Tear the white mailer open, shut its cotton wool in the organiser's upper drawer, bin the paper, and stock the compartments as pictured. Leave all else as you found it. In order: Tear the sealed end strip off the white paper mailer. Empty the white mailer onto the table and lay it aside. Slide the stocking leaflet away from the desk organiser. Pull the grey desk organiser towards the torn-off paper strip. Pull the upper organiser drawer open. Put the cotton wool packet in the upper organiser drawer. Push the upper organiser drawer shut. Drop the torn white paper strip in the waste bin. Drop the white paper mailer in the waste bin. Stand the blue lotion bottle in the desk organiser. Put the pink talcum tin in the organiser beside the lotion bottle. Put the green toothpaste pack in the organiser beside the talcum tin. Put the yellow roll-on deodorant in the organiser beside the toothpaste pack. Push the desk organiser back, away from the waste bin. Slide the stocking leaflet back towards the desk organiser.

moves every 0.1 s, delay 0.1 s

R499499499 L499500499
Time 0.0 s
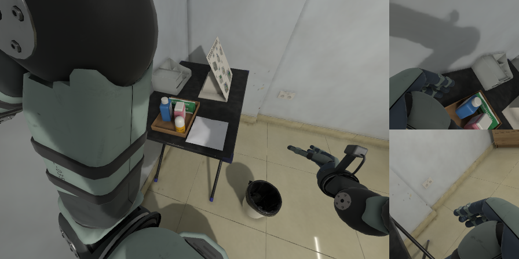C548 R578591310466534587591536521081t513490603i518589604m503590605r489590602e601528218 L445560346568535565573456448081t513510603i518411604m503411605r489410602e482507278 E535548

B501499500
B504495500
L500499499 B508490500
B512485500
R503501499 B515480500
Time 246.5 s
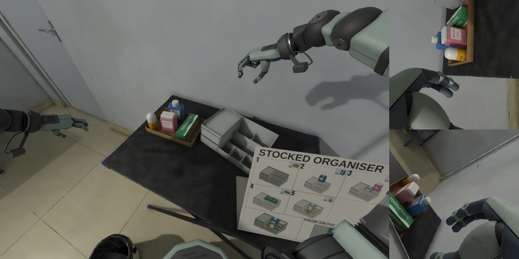C547 R545562367488597522412479543040t512513605i520566606m506565605r492534555e594526278 L388603344483591538414505449062t512498605i520423605m505423605r492466556e380561248 E488546

hold
hold
B500500499
L501499499 B501501493
B503503482
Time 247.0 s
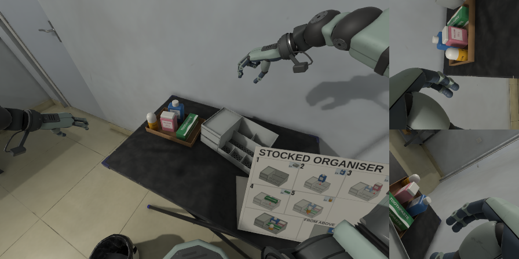C547 R545561367488597522412479543040t512513605i520566606m506565605r492534555e594526278 L389603344482591538414505449062t512498605i520423605m505423605r492466556e381561249 E488546

B506505468
B508507456
B510508446
B512509438
B513510431
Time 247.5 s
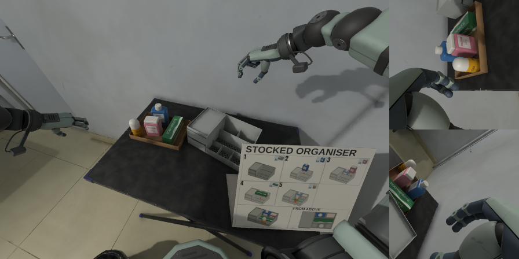C547 R545561367488597522412479543040t512513605i520566606m506565605r492534555e593526280 L389603344483591538414505449062t512498605i520423605m505423605r492466556e381561246 E488546

B513511427
B514511425
B514511426
B513510429
B512509435
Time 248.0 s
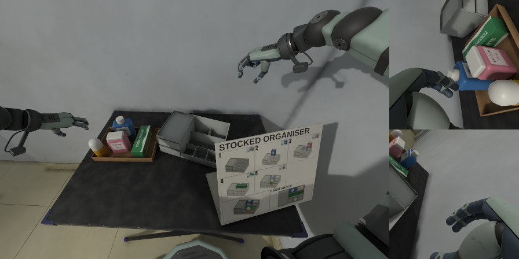C547 R545561367488597522412479543040t512513605i520566606m506565605r492534555e593526280 L389603344483591538414505449062t512498605i520423605m505423605r492466556e381561245 E488546

B511509442
B509507452
B506505464
B504504476
B502502489
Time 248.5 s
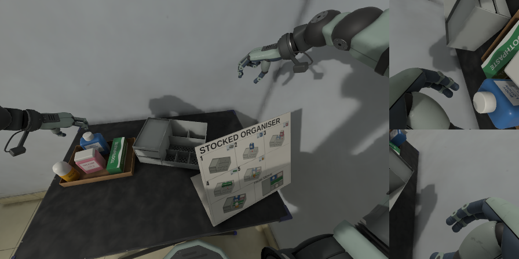C547 R545562367488597522412479543040t512513605i520566606m506565605r492534555e594526278 L389603344482591538414505449062t512498605i520423605m505423605r492466556e381561247 E488546

hold
hold
hold
hold
E501500
E515503
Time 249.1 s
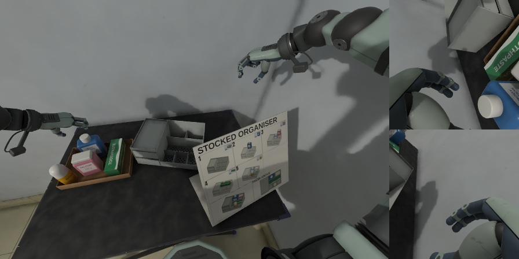C547 R545561367488597522412479543040t512513605i520566606m506565605r492534555e594526278 L389603344482591538414505449062t512498605i520423605m505423605r492466556e381561249 E488546

E541508
E570514
E586518
E581517
E555511
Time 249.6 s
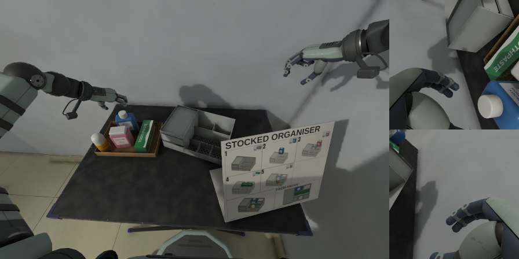C550 R583560349494597525428479566040t512513605i520566606m506565605r492534555e604525250 L426602372494591542403505475062t512498605i520423605m505423605r492466556e391560283 E505550

hold
hold
hold
hold
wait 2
L501508500499495500500t500499500i500501500m500501500
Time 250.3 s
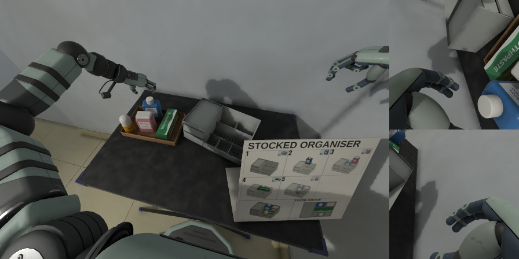C552 R599560337498597525438479576040t512513605i520566606m506565605r492534555e606524236 L447601381500591542401505490062t512498605i520423605m505423605r492466556e400559298 E513551

L503517502498490500500t500495500i500505500m500505500
L504522503498488500500
L504522503498488501500t500495500i500505500m500505500
L503520502498489501500t500496500i500505500m500505500
L503516502499491500500t500496500i500505500m500505500
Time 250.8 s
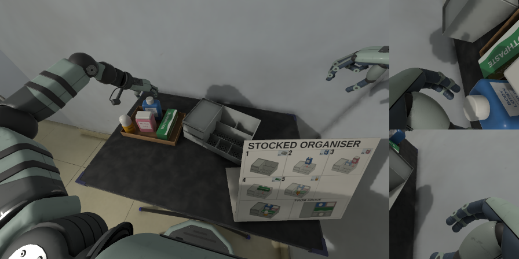C552 R599560337498597525438479576040t512513605i520566606m506565605r492534555e606524236 L448610383493592538404504473053t512493605i520428605m505428605r492466556e399563299 E513551

L502509500499495500500t500496500i500505500m500505500
Lt500496500i500505500m500505500
L500499499t500496500i500505500m501505500
Lt500496500i500505500m501505500
Lt500496500i500505500m500505500
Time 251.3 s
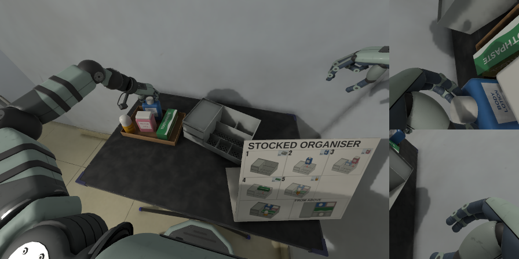C552 R599560336498597525438479576040t512513605i520566606m506565605r492534555e606524236 L449615383489593536406503465039t513488605i520436605m505436605r492466556e400564299 E513551

Lt500496500i500505500m500505500
Lt500496500i500505500m500505500
Lt500495500i500501500m500500499
Lt500494499i499503499m500503499
L499498499t501482496i498509498m499509497r500500498
L500487499t503473491i498515496m499514495
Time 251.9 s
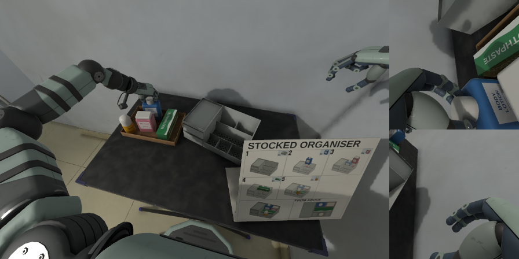C552 R599560336498597525438479576040t512513605i520566606m506565605r492534555e606524236 L449614383489593536406503465030t513483605i520441606m505441605r492466556e400564299 E513551

L501474499t503471489i498517495m499515494r500500497
L505464498t503469489i498518495m500516494
L509459496i498518494r500500498
L514457495500502500500r500500498e512483505
L517456495500503500500t503469488r500500498e515482506
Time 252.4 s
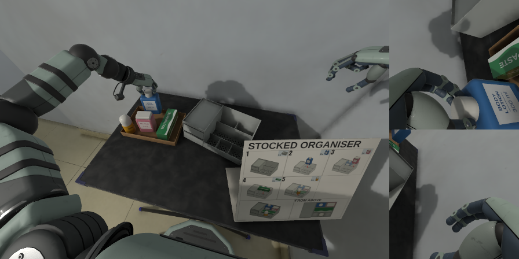C552 R599560336498597525438479576040t512513605i520566606m506565605r492534555e606524235 L451601383489593536406503465026t513482605i520443606m505443605r492466552e402558299 E513551

L522459495500503500500e518481507
L527462494500504500500i497516495r500500498
L535470492500506500500
L541478490501508500500
L546488489501508500500r500499498
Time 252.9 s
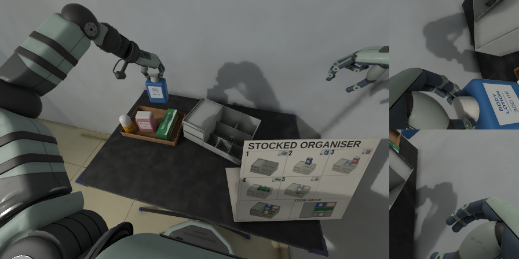C552 R599560336498597525438479576040t512513605i520566606m506565605r492534555e606524235 L464581380492593537404503473026t513481605i520443606m506443605r492466549e411548303 E513551

L548496489500509500500
L548500489500509500500
L548501489500509500500e526501512
L548500489500509499500r500499500
L548500489500509499500
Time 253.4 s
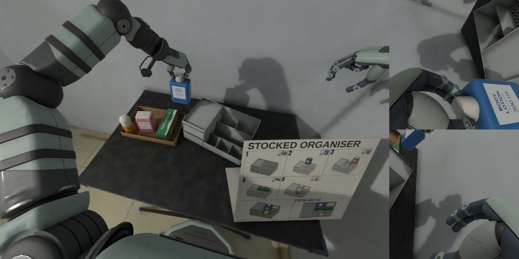C552 R599560336498597525438479576040t512513605i520566606m506565605r492534555e606524235 L490579375498593538401502489026t513481605i520443606m506443605r492465547e423545308 E513551

L548499488501509500500
L548500488501509500500
L548500489500509500500
L548501489500509500500
L548501489500509499500e543502504
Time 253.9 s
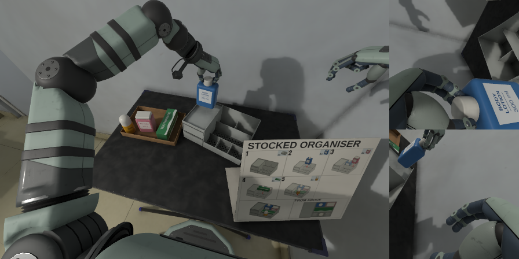C552 R599560336498597525438479576040t512513605i520566606m506565605r492534555e606524235 L517580370505593537400503506026t513481605i520443606m506443605r492464547e440543312 E513551

L545500490500509499500
L536499491501507500500
L526498493501505500500
L512498495
hold
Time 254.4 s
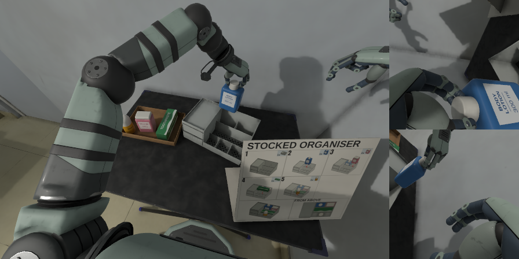C552 R599560336498597525438479576040t512513605i520566606m506565605r492534555e605524235 L539581365510593536402503520026t513481605i520443606m506443605r492464547e459543312 E513551

hold
L498499499
hold
hold
hold
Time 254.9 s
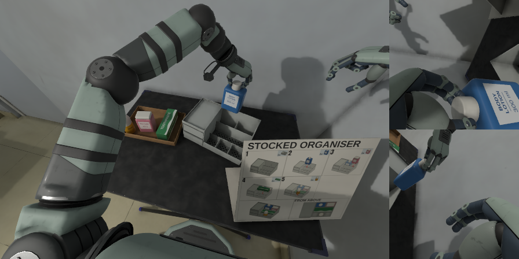C552 R599560336498597525438479576040t512513605i520566606m506565605r492534555e606524235 L540581365511593536402503521026t513481605i520443606m506443605r492464547e460543312 E513551

L498498498
hold
L498498498
hold
hold
L498503494499499500500
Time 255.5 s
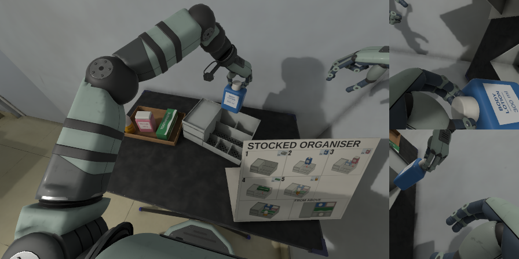C552 R599560336498597525438479576040t512513605i520566606m506565605r492534555e606524235 L540581365511593536402503521026t513481605i520443606m506443605r492464547e460543312 E513551

L498509490498498501500
L498516492
L498521496
L498524498
L498526499
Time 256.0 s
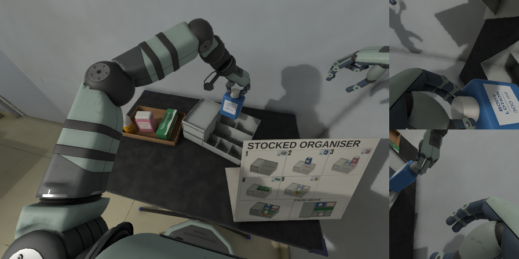C552 R599560336498597525438479576040t512513605i520566606m506565605r492534555e606524235 L540590362509593535402502519026t513481605i520443606m506443605r492464547e457546314 E513551

L499525499e498519507
L499525499
L499525499
L498524499
L498522499
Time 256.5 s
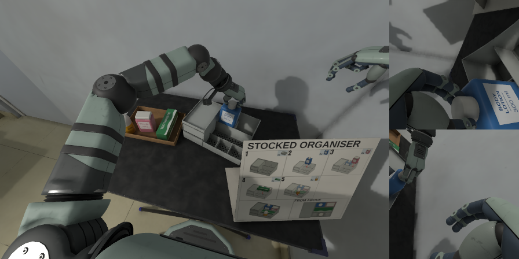C552 R599560336498597525438479576040t512513605i520566606m506565605r492534555e606524235 L540604362509593534402503519026t513481605i520443606m506443605r492464547e454555317 E513551

L498520499
L499516499
L499511498
L499505498
hold
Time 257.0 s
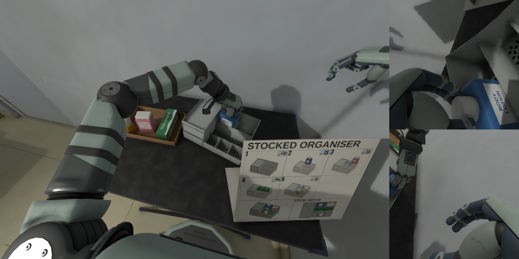C552 R599560336498597525438479576040t512513605i520566606m506565605r492534555e606524235 L540614362509593534402503519026t513481605i520443606m506443605r492464547e453561318 E513551

hold
hold
hold
L498498499
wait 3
L499498500t501484496i499509498m499508497
Lt501500500i500501500m500501500
Lt500501500i500499500m500499500
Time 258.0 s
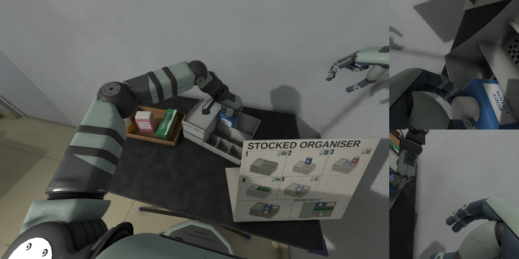C552 R599560336498597525438479576040t512513605i520566606m506565605r492534555e606524235 L540614363509593534402503519027t513482605i521442606m505443605r492464547e453561318 E513551

hold
Lt500499500i500499500m500499500
Lt500500499i500499500m500499500
Lt500504500i500495500m500495500
Lt500506499i499493499m500492499r500501504
Lt500507500i499491500m500490500
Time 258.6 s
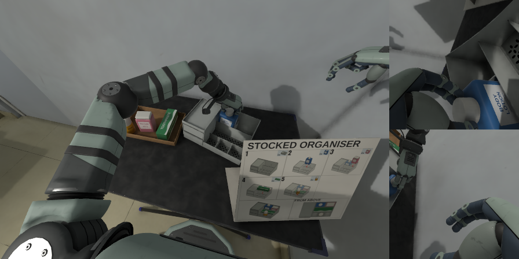C552 R599560336498597525438479576040t512513605i520566606m506565605r492534555e606524235 L540614363509593535402503519036t513486605i521438606m506438606r492464547e453561318 E513551

Lt500508500i500490500m500490500r500501505
Lt500508500i500490500m500490500r500501504
Lt500509500i500490500m500490500r500501504
Lt500510500i500489500m500489500
Lt500511500i500489500m500489500
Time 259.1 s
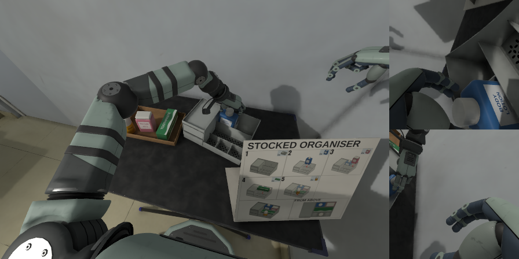C552 R599560336498597525438479576040t512513605i520566606m506565605r492534555e606524235 L540614363509593534402503519064t513499604i520422606m506422606r492466555e453561318 E513551

Lt500508499i500494499
Li500497499
hold
Lt500501500
hold
hold
